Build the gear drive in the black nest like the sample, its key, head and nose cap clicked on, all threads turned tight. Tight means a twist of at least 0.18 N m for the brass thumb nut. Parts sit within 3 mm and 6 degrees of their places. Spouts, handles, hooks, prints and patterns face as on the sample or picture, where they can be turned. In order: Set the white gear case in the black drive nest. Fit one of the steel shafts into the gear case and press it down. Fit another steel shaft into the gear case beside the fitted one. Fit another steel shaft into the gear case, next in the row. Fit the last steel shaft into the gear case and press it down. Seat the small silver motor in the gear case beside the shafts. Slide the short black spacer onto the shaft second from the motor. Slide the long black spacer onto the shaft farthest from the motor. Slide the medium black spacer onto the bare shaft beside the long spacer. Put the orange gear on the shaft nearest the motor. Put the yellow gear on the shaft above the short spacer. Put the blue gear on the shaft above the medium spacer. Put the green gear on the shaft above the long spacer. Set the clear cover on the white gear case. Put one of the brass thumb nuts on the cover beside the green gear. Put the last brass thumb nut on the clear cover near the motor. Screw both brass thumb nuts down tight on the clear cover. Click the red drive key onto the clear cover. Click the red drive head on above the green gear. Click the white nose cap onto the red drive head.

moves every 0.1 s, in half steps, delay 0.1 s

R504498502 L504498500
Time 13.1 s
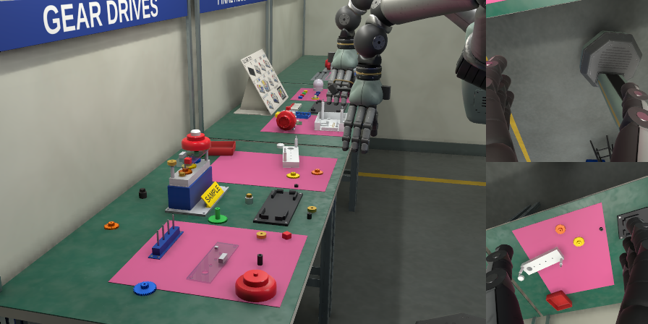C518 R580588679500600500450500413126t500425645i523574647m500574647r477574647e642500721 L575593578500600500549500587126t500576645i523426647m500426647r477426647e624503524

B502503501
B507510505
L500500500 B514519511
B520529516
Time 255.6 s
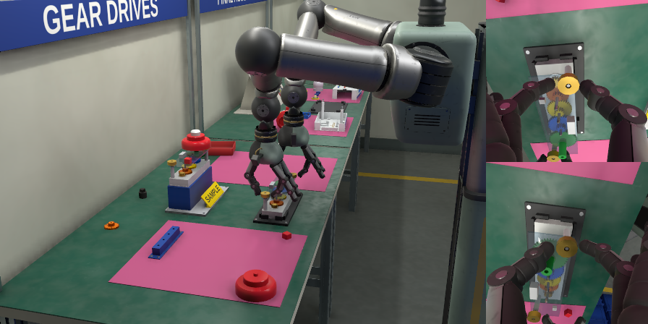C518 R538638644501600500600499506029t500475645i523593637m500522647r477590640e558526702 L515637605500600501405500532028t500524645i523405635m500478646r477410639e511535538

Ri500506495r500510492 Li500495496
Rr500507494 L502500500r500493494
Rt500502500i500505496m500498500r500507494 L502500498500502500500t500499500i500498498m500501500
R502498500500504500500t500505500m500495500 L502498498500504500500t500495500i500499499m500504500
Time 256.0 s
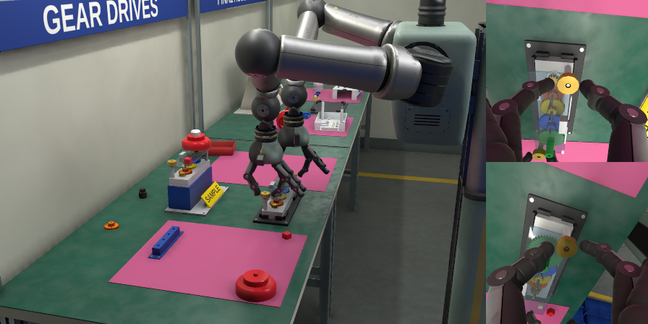C518 R538638644501600500599499510029t500476645i523600631m500523647r477597634e558526702 L515638605500600501404500528029t500524645i523398630m500478646r477400632e511536538

R502498500500506500500 L502498500500506500500
R502498500500506500500t500505500m500495500 L502498500500508500500t500495500m500504500r500498498
R502500500500508500500t500503500m500495500 L502498500500508500500t500501500m500504500
R502500500500508500500t500505498i500499501m500493497 L504498500500506500500t500496499i500501501m500505499
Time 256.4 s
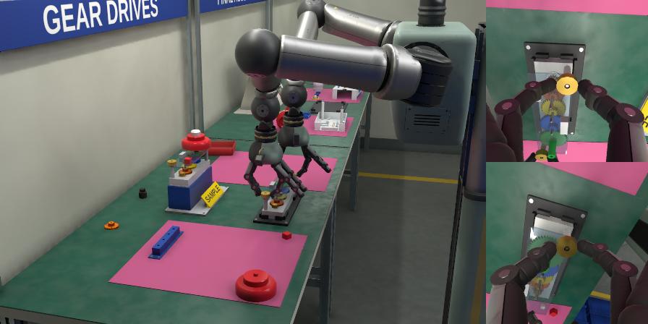C518 R538638644501600500600499506021t500479645i523603629m500519647r477602629e558527702 L515638605500600501405500532023t500521645i523397629m500481646r477399631e511535538

R502500500500510500500t500512495i500497503m500481492r500497502 L504498500500510500500t500488496i500505504m500516494r500501500
R502500500500528500500t500519491i500493506m500471485r500494505 L502498500500530500500t500480492i500506505m500526488r500503503
R502498500500550500500t500520491i500492506m500469484r500494505 L502498500500552500500i500506505r500506505e502486508
R502498500500560502500t500520491i500493506r500494505 L502498500500562502500t500480491i500506505m500527487r500506504
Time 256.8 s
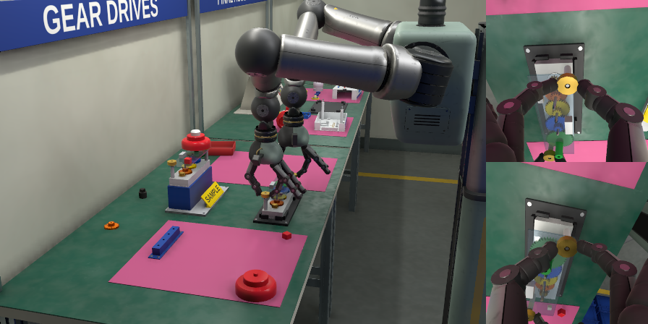C518 R538639644501600500599499489018t500481644i523599633m500517646r477599632e559528703 L515638605500600500412500548019t500520645i523402633m500483646r477403634e511534539

R502498500500560502500i500494505r500494505 L502498500500564502500t500479491i500506505m500528486r500506504
R502498500500558500500i500493504r500493505e498508498 L502498498500562500500i500507505r500505503
R502498500500560500500r500493505 L502498498500562500500t500480491i500507505r500507504
R502498500500562500500 L500498498500564500500
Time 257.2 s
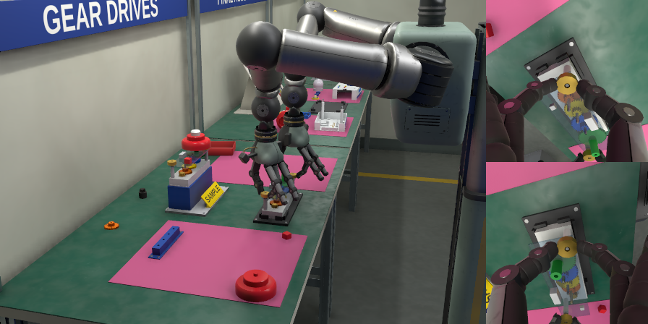C518 R538639644500600500585500447018t500481644i523589640m500517646r477591638e559530704 L516638605500600500444500583018t500519644i523409638m500483646r477410639e512531540

R502498500500560500500 L498498496500564502500i500504503m500528486r500507504
R502498500500560500500 L498498498500562502500i500502501r500506503
R502498500502562500500e500506500 L498498498500564500500i500500499r500506503e502484508
R500498498500562500500 L500498498500564500500
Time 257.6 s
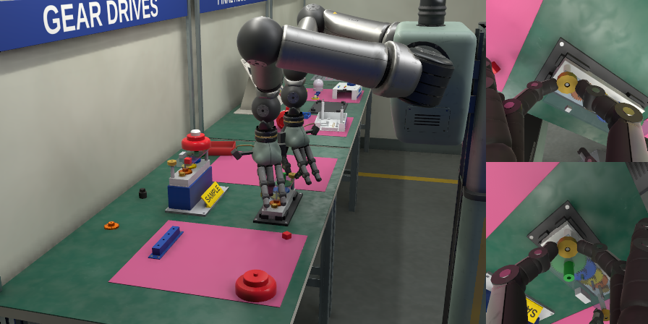C518 R538639644501600500553500415018t500481644i523583643m500517646r477588641e559532705 L515638605500600500489500599018t500518644i523414642m500483646r477418643e512529541

R498496496500556502500 L502498500502560500500r500504502
R496498496500534502500 L502498500502538500500
R496500496500512502500
Rm500472487
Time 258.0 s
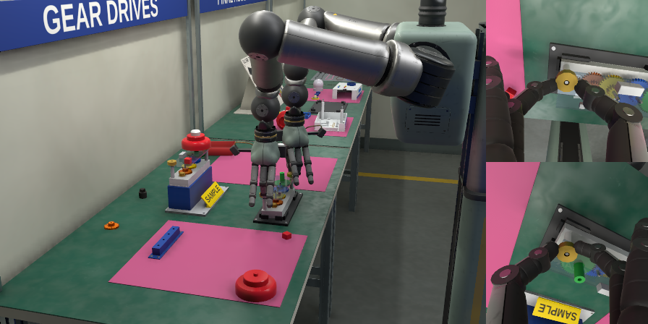C518 R539638644501600501523500403016t500481644i523583643m500515645r477588641e559534705 L516637605500600500524500597016t500517644i523417643m500483646r477422645e513527542

hold
R496500496t500515494i500504497m500479491
R496500496500498500500t500505499i500502499m500492498
R496500496500492500500t500499500i500501500m500500501
R498502496500468500500m500501500
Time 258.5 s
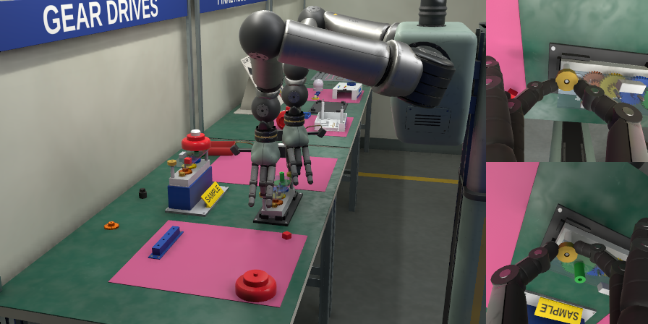C518 R538638644501600501524500403017t500480645i523583644m500516645r477588641e559533705 L516638605500600500524500597016t500517643i523417643m500483645r477422645e513527542

R500502496500440500500t500500499 Lt500483493m500528486
R500500496500418500500t500500499m500501499e498484492
R502500496498402500500t500498500i500503498m500504500r500503498
R502498496498396500500e500480490
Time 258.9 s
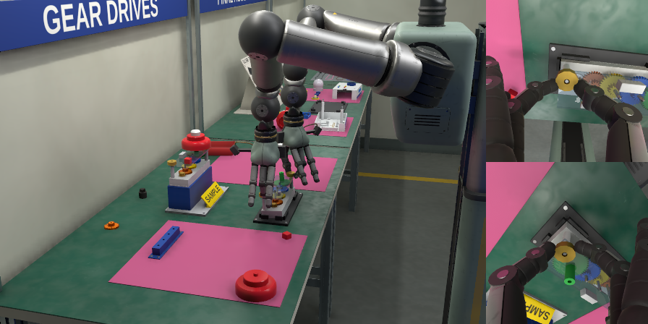C518 R538638644501600501566500425022t500477645i523584643m500517645r477588641e559531704 L515637605500600500524500597016t500517644i523417643m500483645r477422645e513527542

R502498496500396500500t500500499
R497498488498394502500i500502499m500501500
R495498480496400500500t500502499
R497498470494436500500
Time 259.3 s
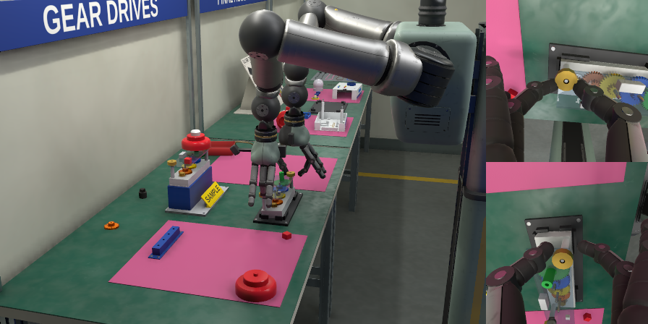C518 R539639648501600503599500489025t500477644i523587641m500520645r477590639e559527703 L516637605500600500524500597016t500516643i523417643m500482646r477422645e513527542

R500498462494470500500 Lt500486494
R502498460
Rt500496502
Lm500531484
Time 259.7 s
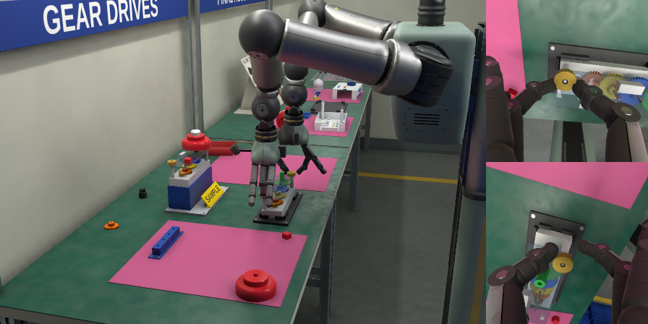C518 R538638649500600504600500506020t500482642i523587641m500520645r477590639e559527703 L516637605500600500524500597016t500515643i523417643m500482646r477422645e513527541

Rt500492503
Rt500491503
Rt500495503i500515488m500500501r500512490
R502500462492494498500t500499503m500498501 L498498498502502500500
R502500462492498498500m500497501e496502494 L498498498502506500500
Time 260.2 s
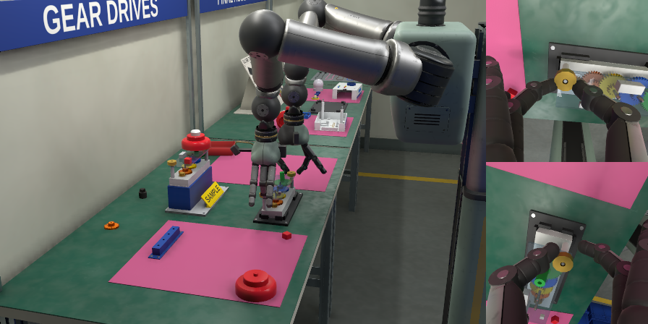C518 R538638649500600504600500506020t500482642i523593637m500520646r477595635e559526703 L516638605500600500524500597016t500515643i523417643m500482646r477422645e513527541

R502502462492498498500t500500502m500496500 L498498498502506502500
R502502462492498500500t500501502m500495500 L498498498502506502500
R504502462492498500500t500501502m500495500 L496498500500506500500
R504502464492504498500t500501501m500496500 L496498500500508500500
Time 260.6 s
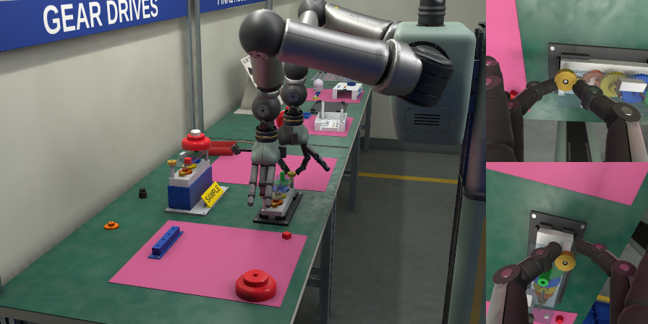C518 R538638648500600504600500500013t500485644i523599633m500516646r477602629e559526702 L516638605500600500530500596015t500516644i523417643m500482646r477422645e513527541

R504502464492526498500t500503501m500495500 L496498500502518502500
R504502464492546498500m500495500 L496498498502526502500
R502502466492554500500t500499500m500495500 L496498500502530500500
R501502470492554500500m500495500e498514504 L496498500502530500500
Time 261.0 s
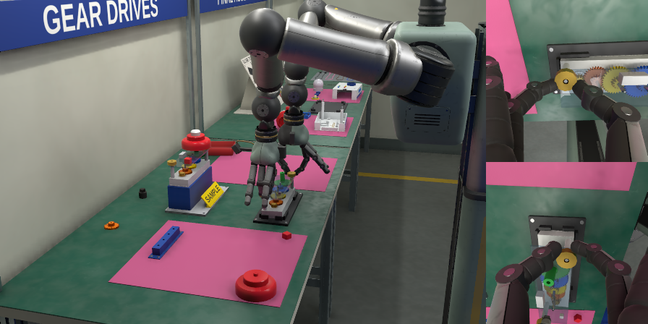C518 R538638647500600503596500472008t500484646i523599633m500511647r477602629e559529703 L516638604501600499544500590014t500515644i523417643m500483645r477422645e513526542

R497502474494556500500t500507497m500492496r500499501e498508504 L494498502502532502500
R495500478496550500500t500517494i500501499m500480490r500495504 L494498502502528502500
R495500482496526502500t500525489i500497502m500471482r500494505 Lm500528486
R495500482496506502500t500526488i500495504m500471482r500494505 L496500504
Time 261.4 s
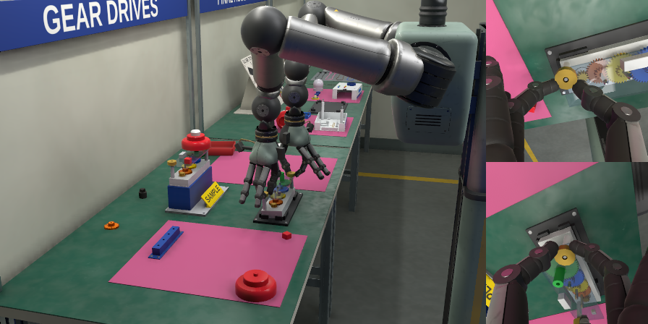C518 R539638646501600502578501437008t500482646i523598633m500508646r477600631e559530704 L516637604501600500561500579013t500515643i523417643m500484645r477422645e513525542

Rt500525489i500495504m500473484r500494505 L496500504502502500500
Ri500497502m500475485r500493505
Ri500497502r500493505
Rr500493504 Lt500492497i500496498m500520491
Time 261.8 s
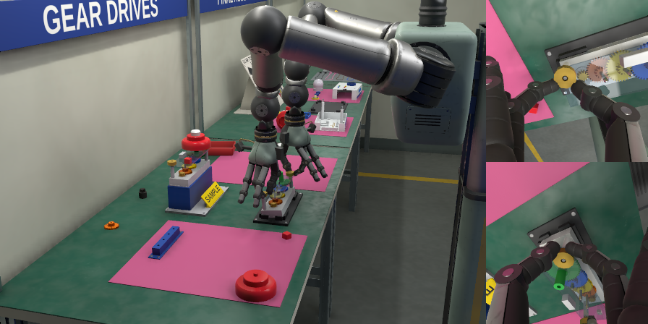C518 R539638646501600502577501436004t500483645i523591639m500505644r477592637e559530704 L516637604501600500562499579012t500514643i523417643m500484645r477422645e513525542

Ri500497502r500493504 L498500504500496502500t500498499i500499499m500505498
Rr500493504 L498500504500486502500t500501500i500501500m500499500e500498510
Rr500493504 L496500504502462502500i500501501
Rr500493504 L496500502502436502500t500502500i500503502
